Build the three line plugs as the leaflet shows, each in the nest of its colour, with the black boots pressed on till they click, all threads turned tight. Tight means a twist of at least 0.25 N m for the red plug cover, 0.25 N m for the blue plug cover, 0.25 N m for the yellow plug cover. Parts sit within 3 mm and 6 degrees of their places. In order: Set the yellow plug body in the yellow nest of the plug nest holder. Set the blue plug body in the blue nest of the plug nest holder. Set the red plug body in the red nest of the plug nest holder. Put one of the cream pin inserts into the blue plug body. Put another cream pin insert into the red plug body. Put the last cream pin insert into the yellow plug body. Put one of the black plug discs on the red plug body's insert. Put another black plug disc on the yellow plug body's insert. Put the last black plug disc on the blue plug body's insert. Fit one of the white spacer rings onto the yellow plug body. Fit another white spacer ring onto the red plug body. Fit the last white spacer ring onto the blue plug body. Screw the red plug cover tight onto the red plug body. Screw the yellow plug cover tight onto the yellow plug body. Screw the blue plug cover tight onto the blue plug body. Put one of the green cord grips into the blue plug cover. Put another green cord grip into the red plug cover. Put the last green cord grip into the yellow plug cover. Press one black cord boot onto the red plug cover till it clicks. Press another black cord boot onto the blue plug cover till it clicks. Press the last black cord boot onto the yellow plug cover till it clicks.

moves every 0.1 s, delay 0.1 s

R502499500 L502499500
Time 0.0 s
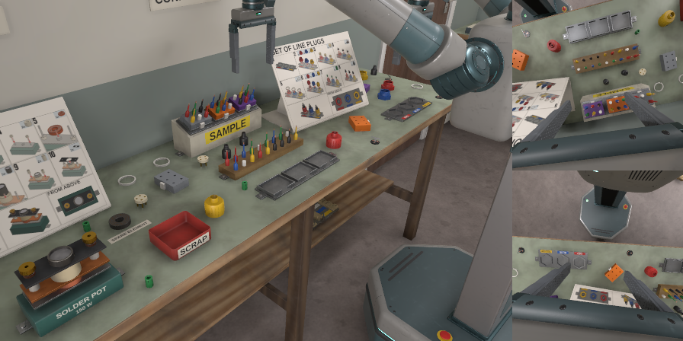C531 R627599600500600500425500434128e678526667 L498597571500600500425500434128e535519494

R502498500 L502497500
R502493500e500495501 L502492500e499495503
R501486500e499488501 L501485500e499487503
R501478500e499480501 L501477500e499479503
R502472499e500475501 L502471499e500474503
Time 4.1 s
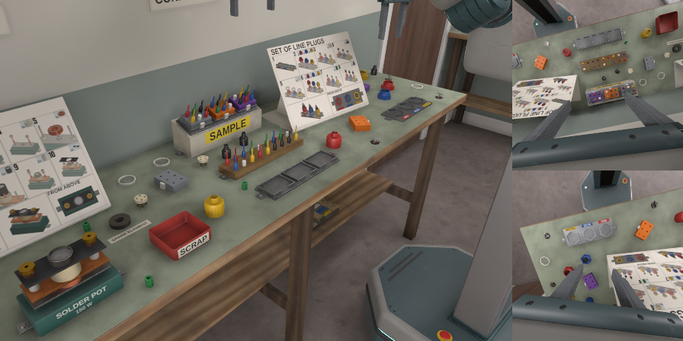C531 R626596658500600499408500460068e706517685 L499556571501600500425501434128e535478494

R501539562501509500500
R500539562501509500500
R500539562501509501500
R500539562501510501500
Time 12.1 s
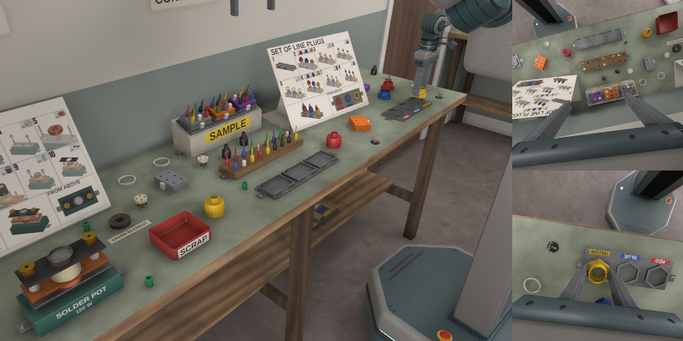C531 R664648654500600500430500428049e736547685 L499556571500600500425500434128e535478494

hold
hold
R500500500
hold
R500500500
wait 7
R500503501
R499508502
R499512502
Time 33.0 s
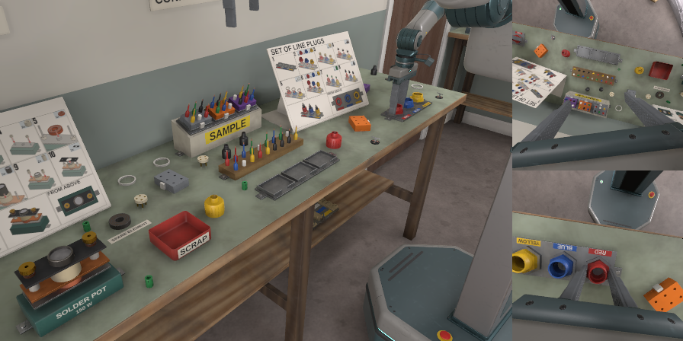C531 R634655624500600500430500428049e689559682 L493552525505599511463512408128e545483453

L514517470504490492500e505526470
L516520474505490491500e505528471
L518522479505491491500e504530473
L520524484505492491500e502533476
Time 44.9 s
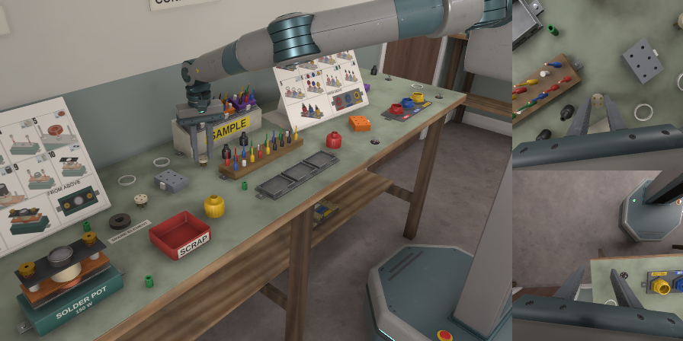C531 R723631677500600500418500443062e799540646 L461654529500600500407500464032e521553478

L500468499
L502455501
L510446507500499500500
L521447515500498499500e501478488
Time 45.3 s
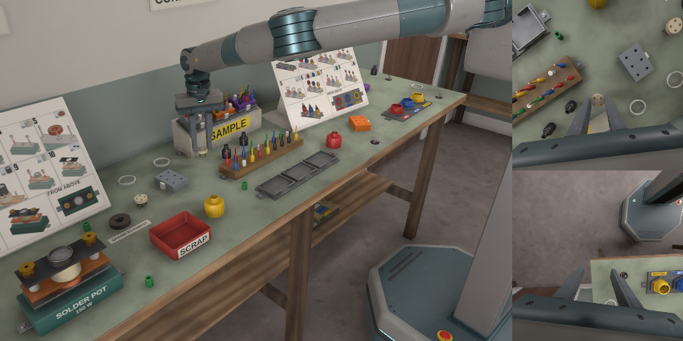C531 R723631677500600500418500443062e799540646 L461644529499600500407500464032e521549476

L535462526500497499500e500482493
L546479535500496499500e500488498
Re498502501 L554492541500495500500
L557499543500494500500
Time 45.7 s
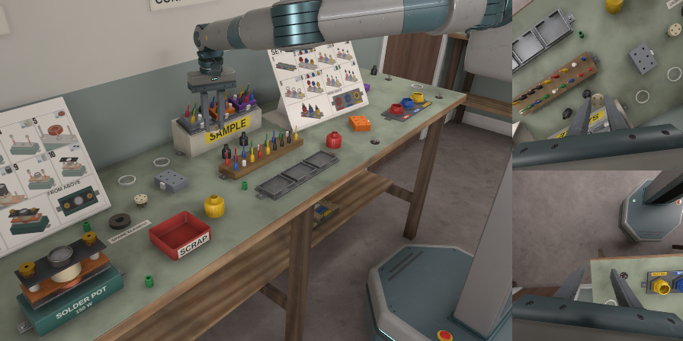C531 R723631677500600500418500443062e799540646 L472632538499600500408500460032e522543472

L559502544500494499500
L559502545500494499500e495502520
L559502545500495499500e495501522
L559502545501495499500e494501527
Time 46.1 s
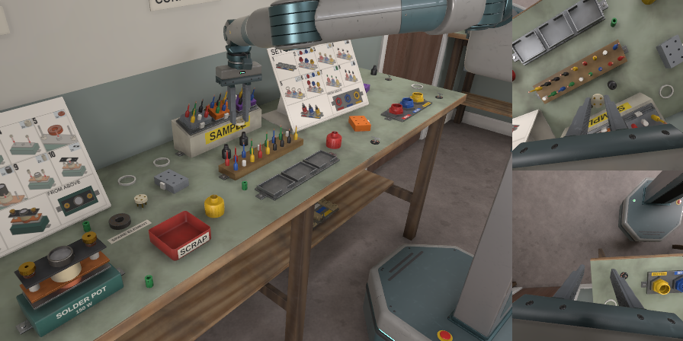C531 R723631677500600500418500443062e799541646 L490633552499600499411499454032e521543475

L559502545501495499500e494502531
L559502545501494499500
L559502544500494500500
L559503544500494500500
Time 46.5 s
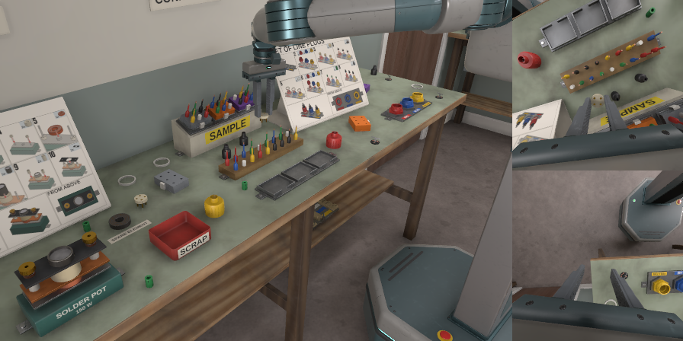C531 R723631677500600500418500443062e799541646 L509634567500600500414500449032e519544484

L558502545500495500500
L558502545501495499500e498505548
L558502544501494499500
L559503544501494499500
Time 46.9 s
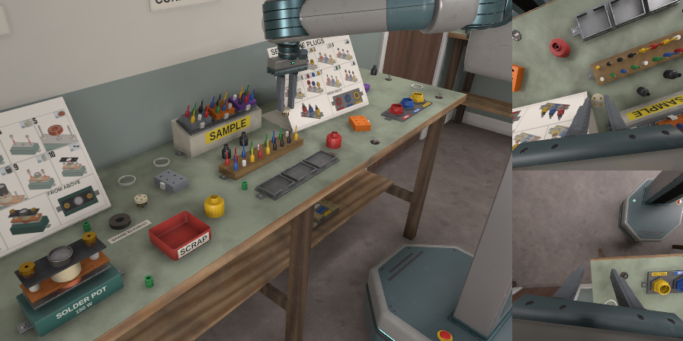C531 R723631677500600500418500443062e799541646 L528635582500600500417499444032e518546498

L559502544500494500500
L559502544500495500500
L558502545500495500500e511509561
L558502544501495500500e514508561
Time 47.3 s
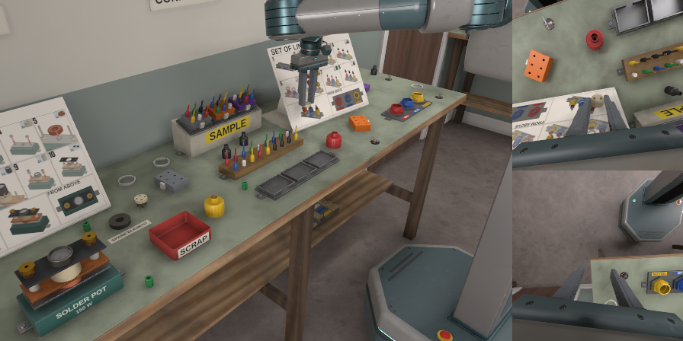C531 R723631677500600500418500443062e799541646 L545636595500600500421499439032e519549516

L558502544501494500500e518507563
L559503544501494500500
L559503543501494499500
L560503541501495499500
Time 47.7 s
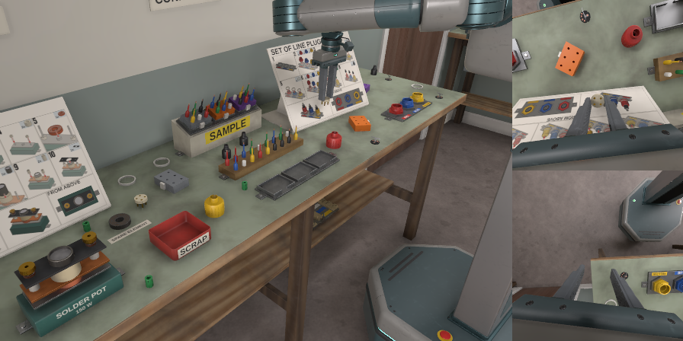C531 R723631677500600500418500443062e799541646 L564637609499600500425499434032e524551536

L563502537501495500500
L565502533501494500500e533510556
L568502528500494500500e535508554
L569502523500494500500e537508551
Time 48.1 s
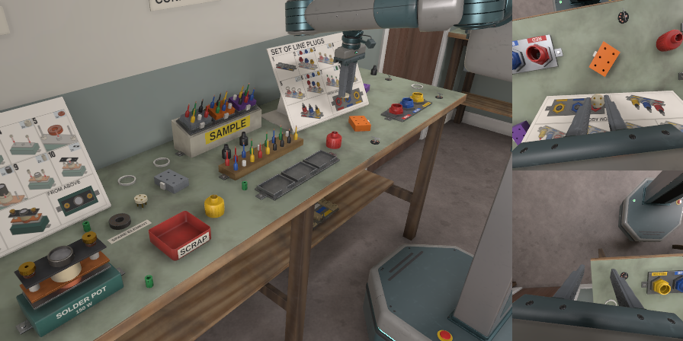C531 R723631677500600500418500443062e799541646 L586638623500600500430500429032e534555555

L570502520500495499500e539510548
L571502517501495499500e542511546
L572502516501495500500
L572502516501494500500
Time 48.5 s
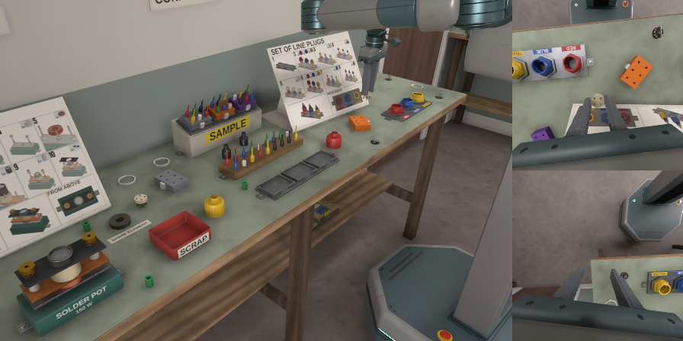C531 R723631677500600500418500443062e799541646 L609639630500600499434500425032e546558571

L572502516501494500500
L571502516501494499500
L567502515500495499500e552508535
L561501514501495500500
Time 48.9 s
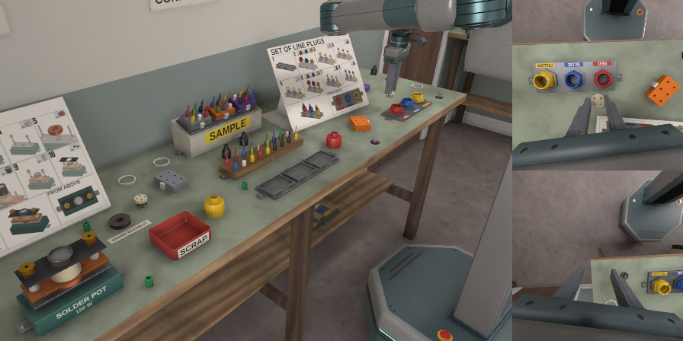C531 R723631677500600500418500443062e799541646 L629640635500600500439500421032e562562584

L549501510
L535500506501497500500
L519500503
hold
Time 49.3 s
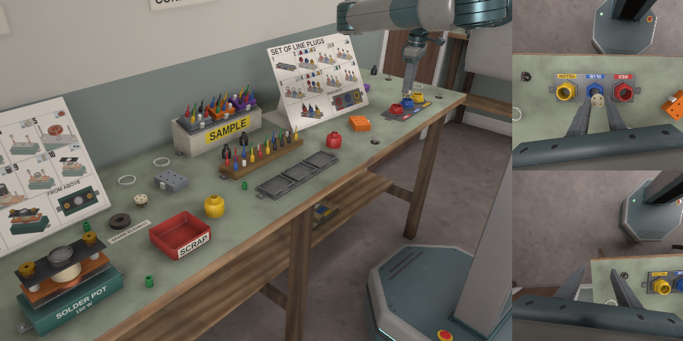C531 R723631677500600500418499443062e799541646 L648641639499600500443500418032e576563593

hold
hold
hold
hold
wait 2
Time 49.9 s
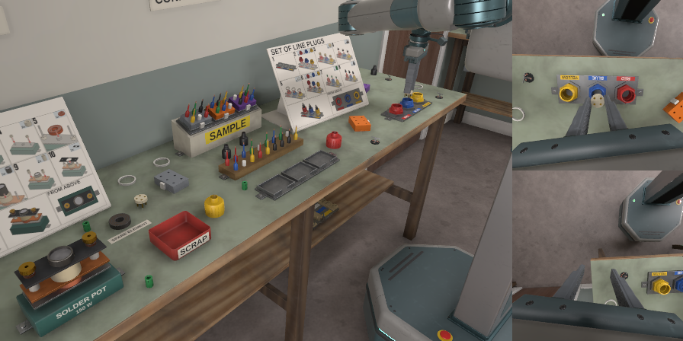C531 R723631677500600500418500443062e799541646 L649641640500600500443500418032e578564593

L499499498
hold
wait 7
L501504499
L503510498
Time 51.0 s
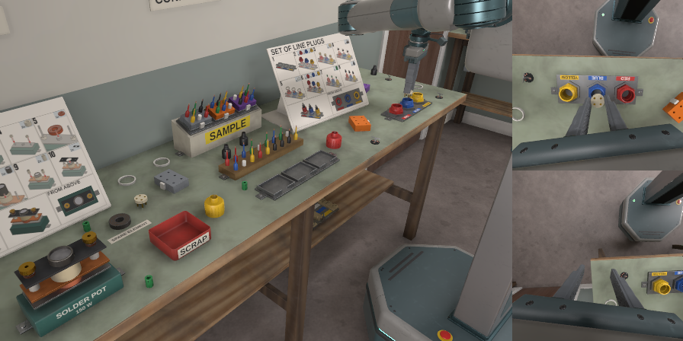C531 R723631677500600500418499443062e799541646 L649641640500600500443500418032e577564593

L503516498
L502519498
L501517498
L500514498
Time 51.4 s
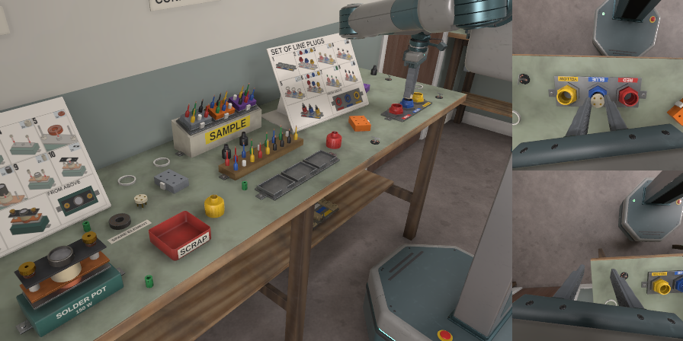C531 R723631677500600500418499443062e799541646 L649646639500600500443500418032e579567593

L499508499
hold
hold
hold
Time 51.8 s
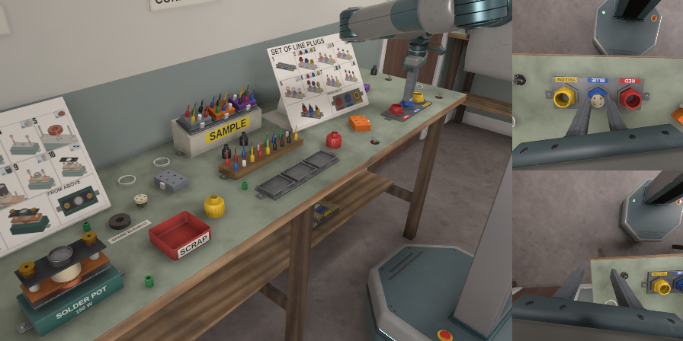C531 R723631677500600500418499443062e799541646 L649649639500600500443500418032e579569592

L500500499500500500510
hold
hold
hold
L500495498
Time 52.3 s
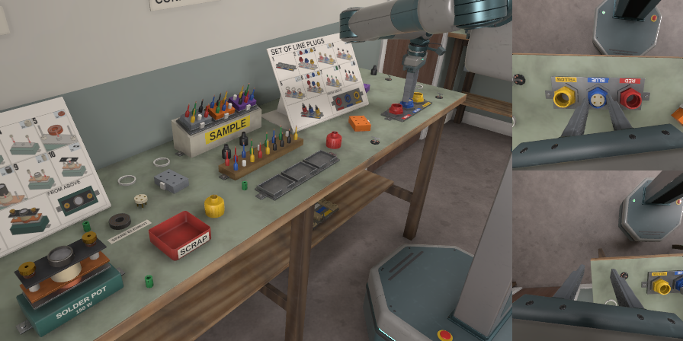C531 R723631677500600500418499443062e799541646 L649649640500600500443500418042e579569592

L500489498
L492481495500503500500
L479475490500508500500
L464472485500513500500e466477488
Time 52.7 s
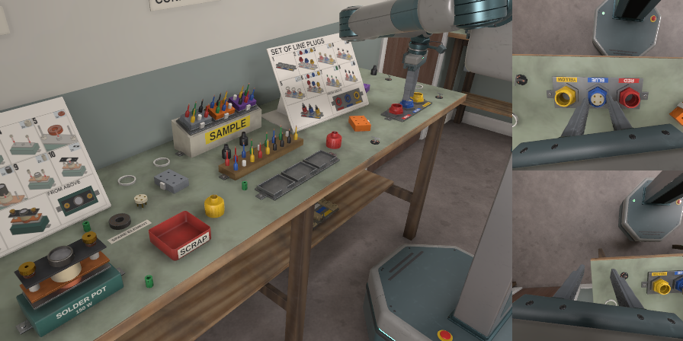C531 R723631677500600500418499443062e799541646 L649647639500600500443500418042e578568592

L455473481500517500500e458475482
L455476481499516500500
L465482484499513500500
L477488489499509500500
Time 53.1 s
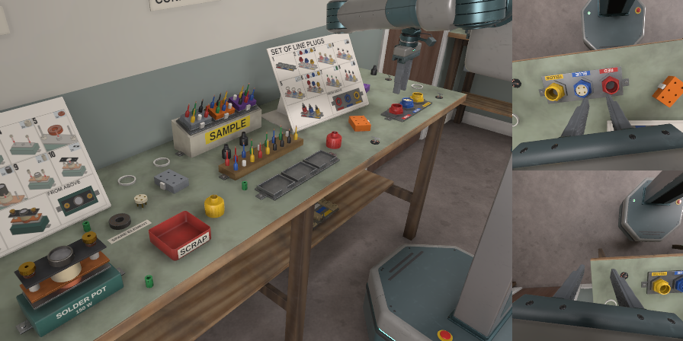C531 R723631677500600500418499443062e799541646 L636639634500600501430500428042e566560587

hold
hold
hold
hold
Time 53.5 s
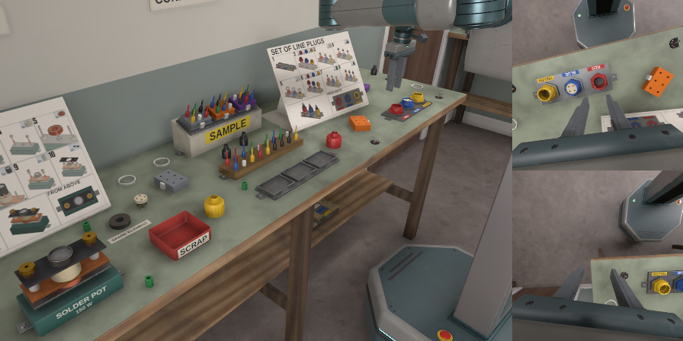C531 R723631677499600500418499443062e799541646 L631636632500600500425500434042e561558584

B501501501
B506508504
B514520510
B522532516
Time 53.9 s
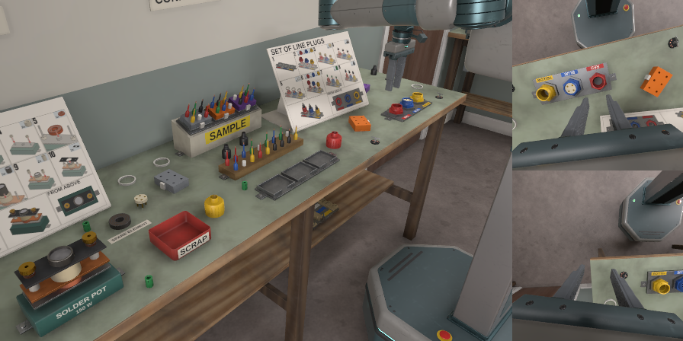C531 R721631677499600500418499443062e797541647 L629636632499600500425499434042e559558584

B527539519
B527540519
B522533516
B513520510
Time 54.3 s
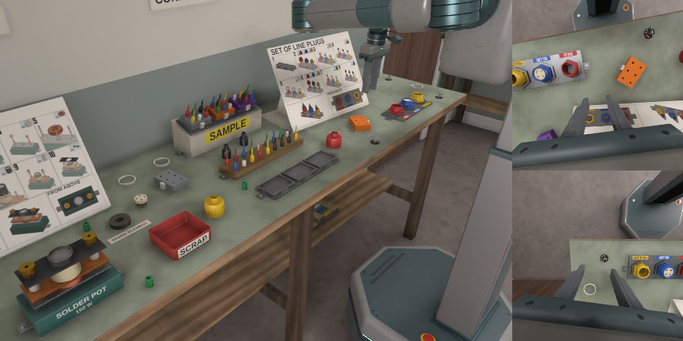C531 R692631676500600500421500438062e771541651 L603636626500600500429500430042e537558574

hold
L507497500
hold
hold
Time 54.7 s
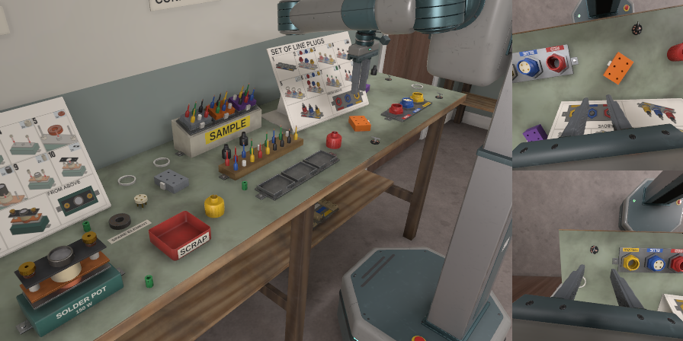C531 R684631675500600500422500437062e764541650 L596636623500600500430500428042e531558571

hold
hold
hold
R502499499500500500500
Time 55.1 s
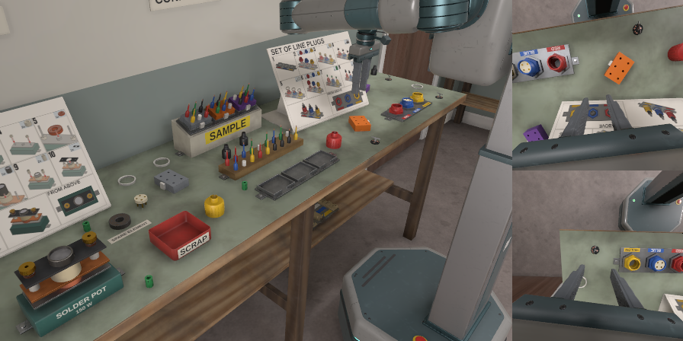C531 R685631676500600500422500437062e764541651 L596636624500600500430500428042e530558571

R502499499
hold
hold
hold
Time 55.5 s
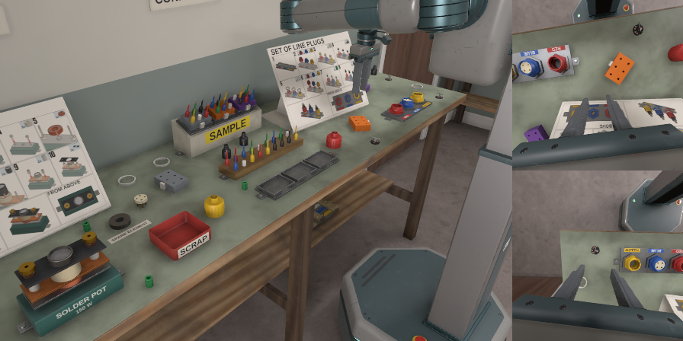C531 R686631676500600500422499437062e764541651 L597636624500600500430500428042e531558571

hold
L495499495500500500508
L488500491
L474500483
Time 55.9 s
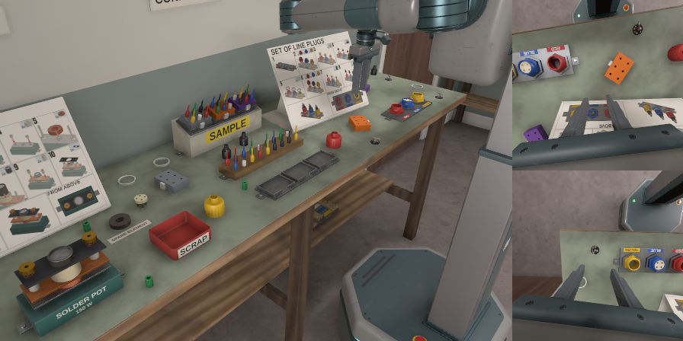C531 R685631676500600500422500437062e764541651 L596636624500600499430500428046e530558571

L461501475
L449502468
L443502464e459496451
L439502461e459492447
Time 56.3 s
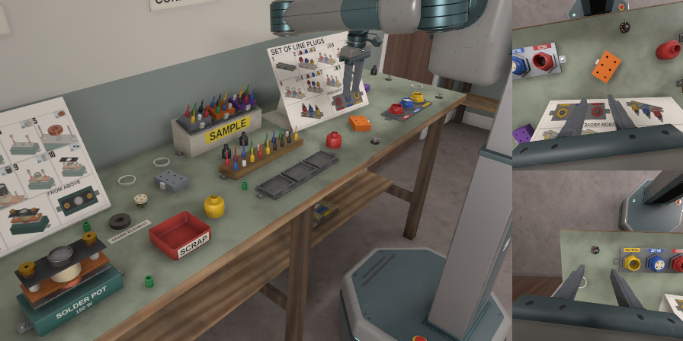C531 R685631676500600500422500437062e764541651 L586636617500600500430500428050e522558562

L438502461
L438502460
L438502460
L437502460
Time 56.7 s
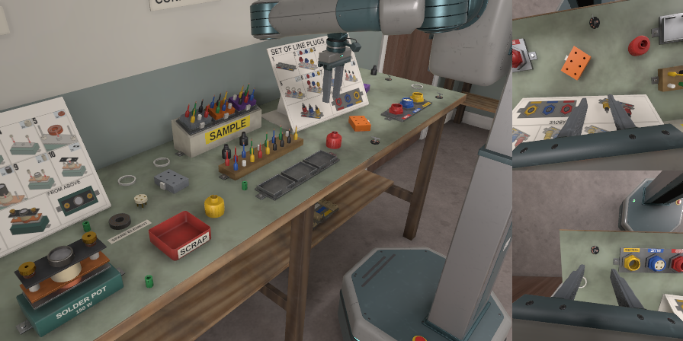C531 R685631676500600500422500437062e764541651 L566637606500600500430500428050e508556544

L437503460
L437503460e479491440
L438503460
L437502460
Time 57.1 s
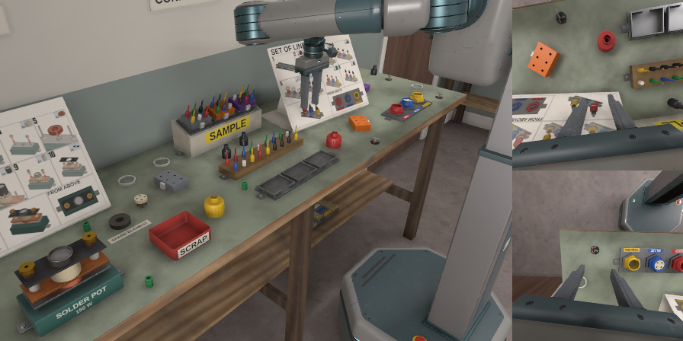C531 R685631676500600500422500437062e764541651 L545638593500600500430500428050e499554523

L437502461
L437502460
L437502460e495492448
L438502459e497492449
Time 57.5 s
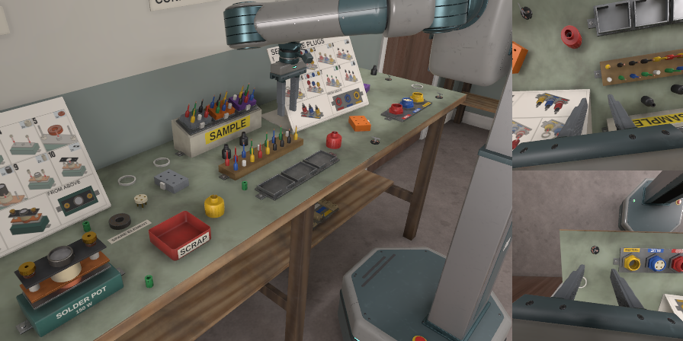C531 R685631676500600500422500437062e764541651 L525639581500600500430500428050e495551504

L439502458e499492451
L441503455e501493451
L443503452e503494452
L447502449e505494451
